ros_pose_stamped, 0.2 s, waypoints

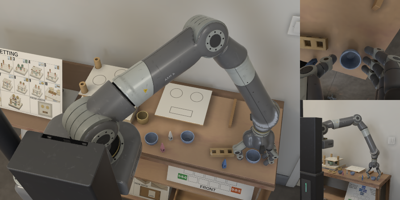R 367 -468 53, 0 0 -100, 26 -96 0, 71, tips 0 -49 176, 30 46 178, 0 46 178, -30 46 178. Camera -404 -336 1302, 60 21 -77, 25 -97 -7
pose: {position: {x: 0.3667, y: -0.4678, z: 0.0529}, orientation: {x: 0.991, y: 0.133, z: -0.001, w: 0.000}}
gripper: {position: 0.0714}
thumb: {thumb_x: 0.0000, thumb_y: -0.0486, thumb_z: 0.1755}
index: {index_x: 0.0303, index_y: 0.0463, index_z: 0.1781}
middle: {middle_x: 0.0000, middle_y: 0.0462, middle_z: 0.1779}
ring: {ring_x: -0.0303, ring_y: 0.0462, ring_z: 0.1781}

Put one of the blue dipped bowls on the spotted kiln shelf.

pose: {position: {x: 0.3668, y: -0.4676, z: 0.0532}, orientation: {x: 0.991, y: 0.132, z: 0.000, w: 0.001}}
gripper: {position: 0.0616}
thumb: {thumb_x: 0.0000, thumb_y: -0.0406, thumb_z: 0.1755}
index: {index_x: 0.0303, index_y: 0.0383, index_z: 0.1781}
middle: {middle_x: 0.0000, middle_y: 0.0382, middle_z: 0.1779}
ring: {ring_x: -0.0303, ring_y: 0.0382, ring_z: 0.1781}
